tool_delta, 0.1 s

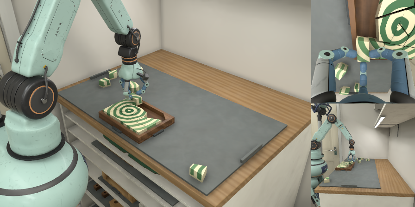R -113 655 1135, 0 100 0, -97 0 -24, 29, tips 0 -24 133, 20 12 133, -17 11 132. Base. Camera 1592, -1 52 85, 100 3 0

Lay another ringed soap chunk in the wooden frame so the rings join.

R500500504500500500485t500509494i492490493m502497499
